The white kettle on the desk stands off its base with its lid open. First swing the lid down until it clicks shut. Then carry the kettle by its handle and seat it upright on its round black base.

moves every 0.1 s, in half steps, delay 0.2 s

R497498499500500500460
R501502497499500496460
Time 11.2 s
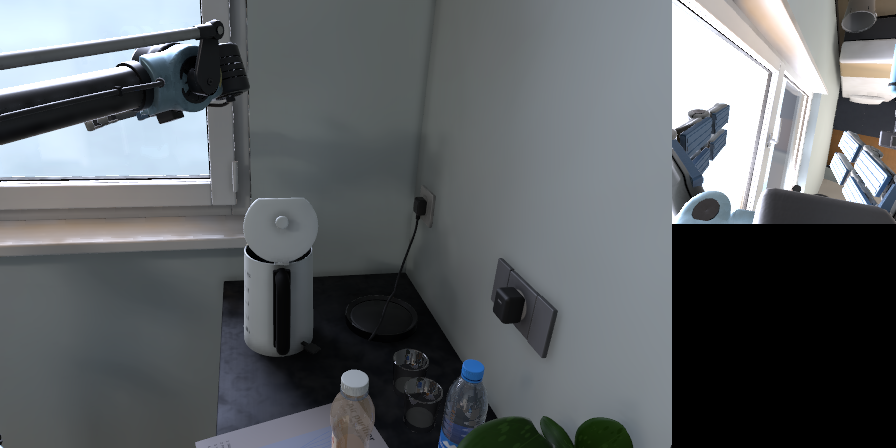C522 R397547483411536528469497405120

R510506492499502490460
R525514486498504480460
R541524476496504468460
R556532465494504456460
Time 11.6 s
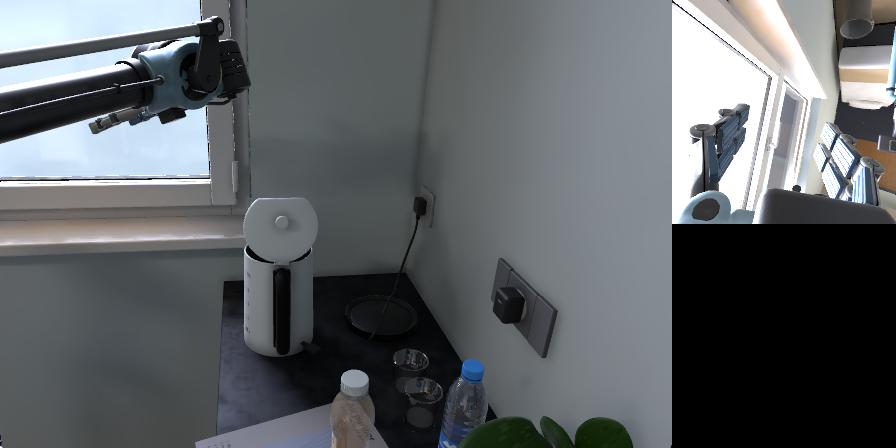C522 R399548481413540528468498405081

R570538456493502446460
R576540450491502442460
R576542448493500439460
R576540448492496437460
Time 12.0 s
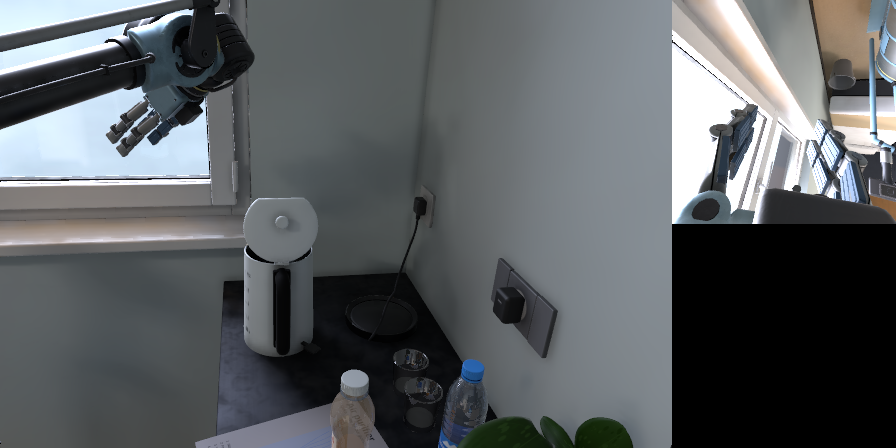C522 R413556474432568528466505406058

R578540449492494437470
R576538450493492439500
R574538450493490439500
R574536455493488439500
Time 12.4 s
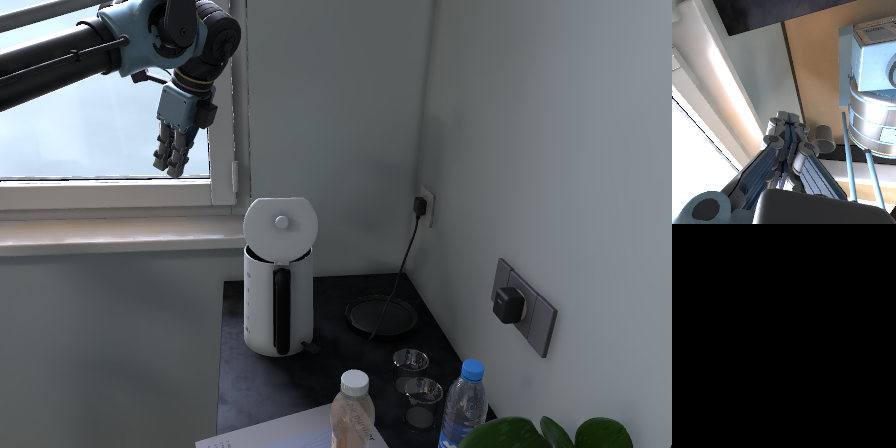C522 R431565462468592523473515405000

R572536457491488440500
R570536464489486440500
R570534469489484440500
R567532474489482440500
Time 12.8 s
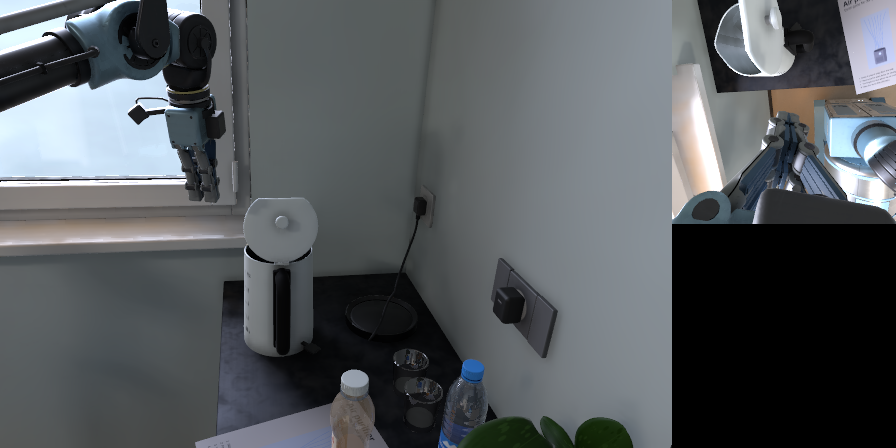C522 R447574453507598517489518402000

R565532479487480441500
R557530488487482447500
R549526495488484456500
R535520499491488465500
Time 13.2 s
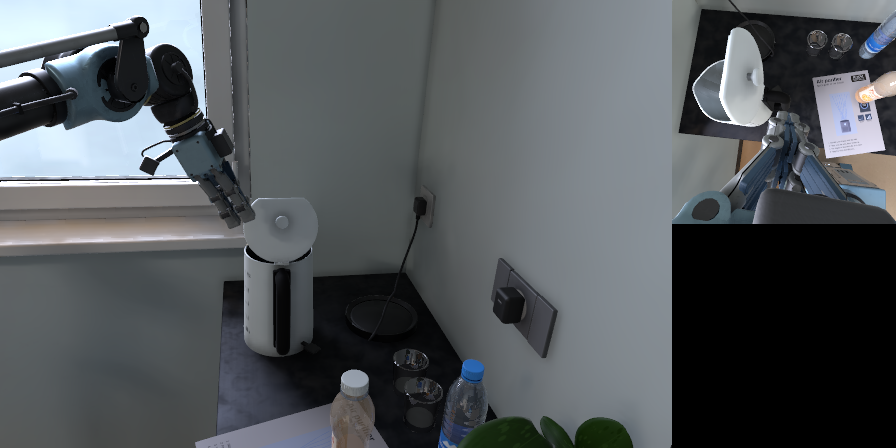C522 R463582447545588513509509401000

R521512501494492477500
R509506501496496487500
hold
hold
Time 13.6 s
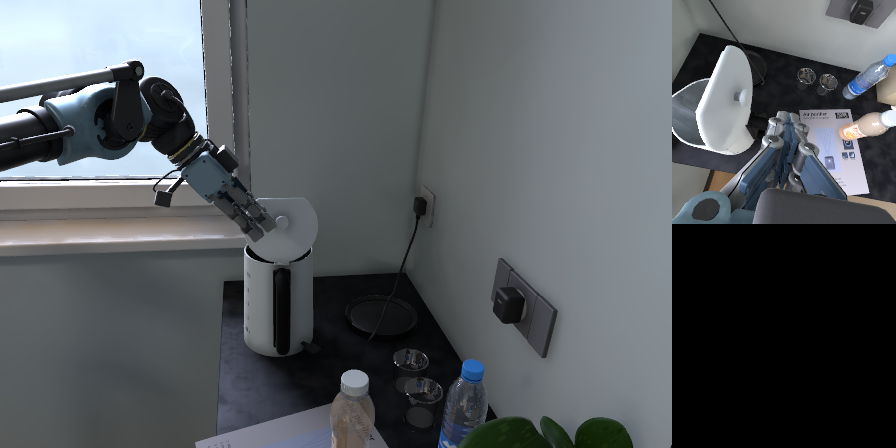C522 R471586447563577512518501402000

hold
hold
hold
R494498500
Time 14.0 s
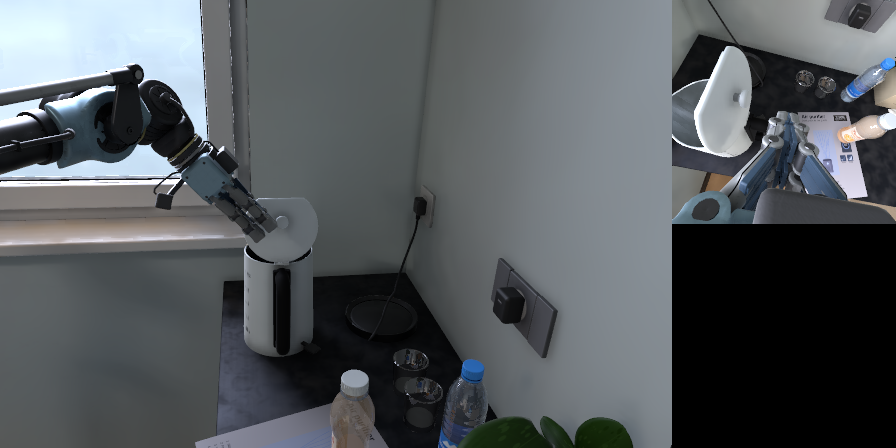C522 R471586447564576512518500402000

hold
hold
R497498503
R496498512500498500500
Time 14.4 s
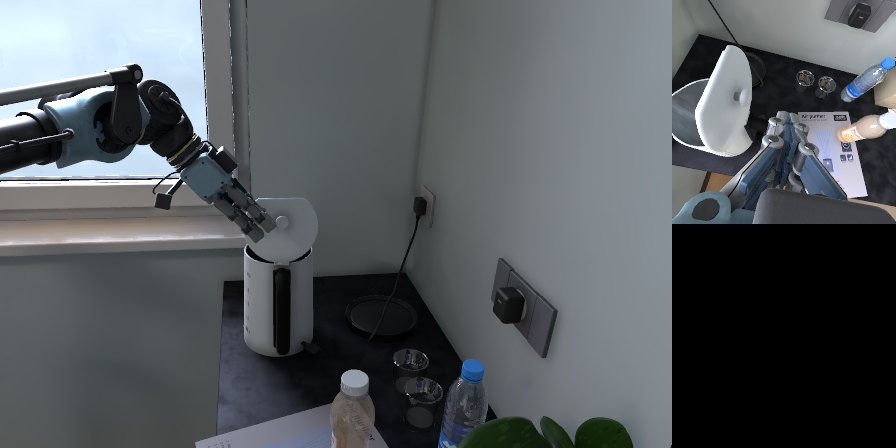C522 R470586447564576512518500402000

R495498525500496500500
R497500543500496500500
R498500558500496500500
R496502566500496500500
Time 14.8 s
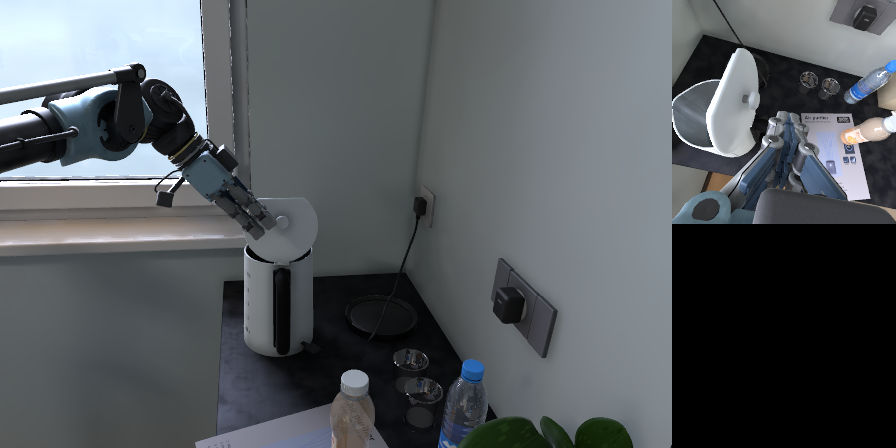C522 R470586451563576513520500402000

R492504572501496502500
R486512578
R483522581500498500500
R482536580
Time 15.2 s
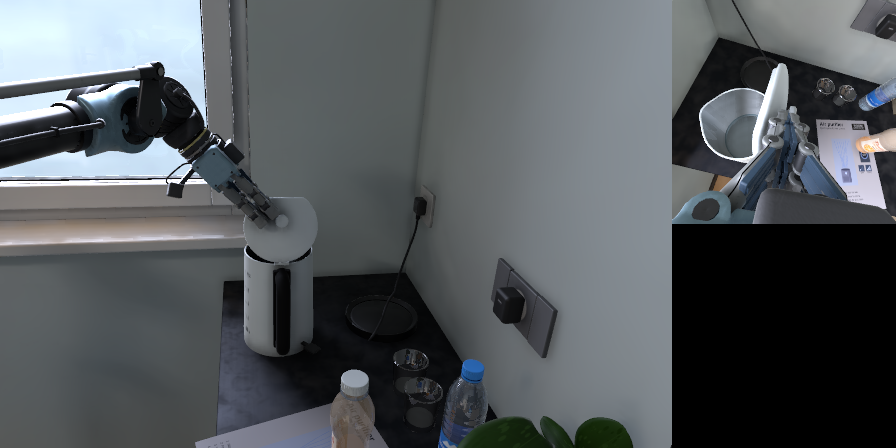C522 R470587466563577515523500403000

R483546571
R486550553
R490548535
R493540517
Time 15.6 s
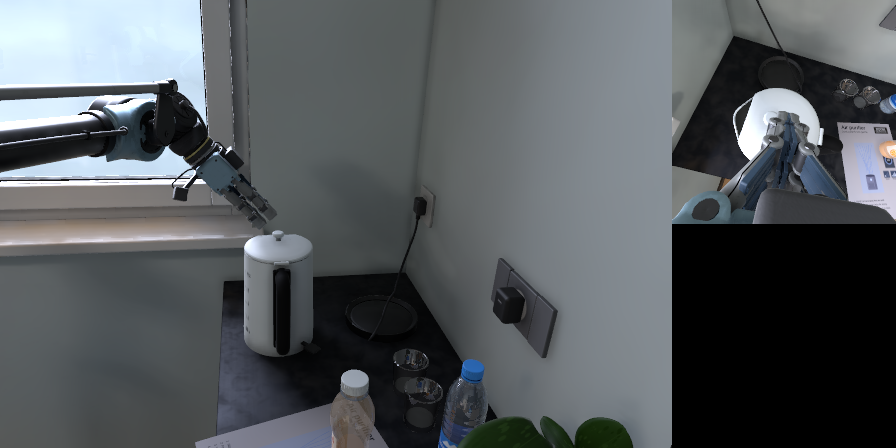C522 R467594481563576514523499403000

R496532506
R496524501
R498518501
R498514501
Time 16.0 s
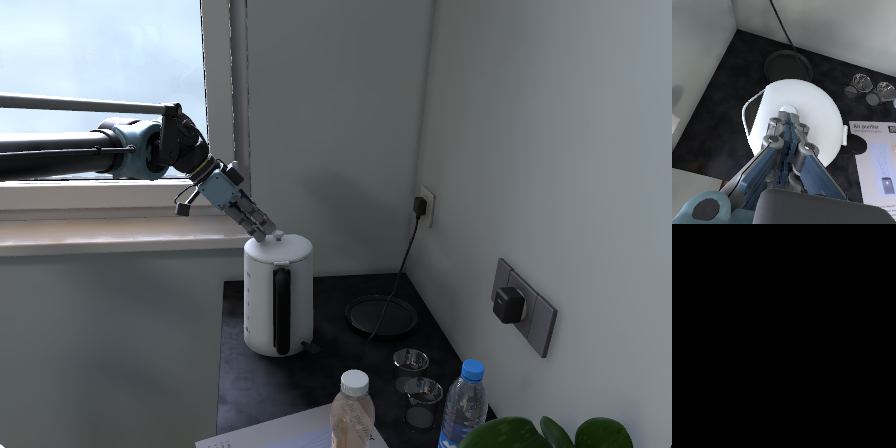C522 R466604485563576515523500403000

hold
hold
R494502500501500502528
R490490495
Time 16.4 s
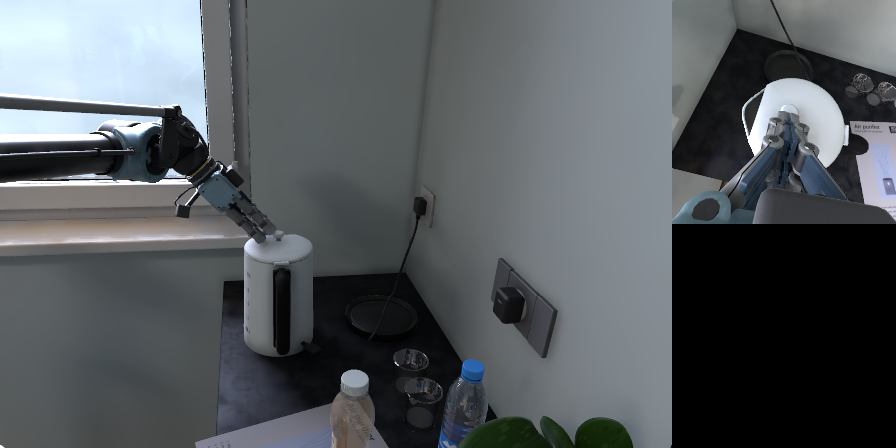C522 R466605485563576515523500403000

R481474479
R470462461
R462482437501500497500
R459514421501500496500
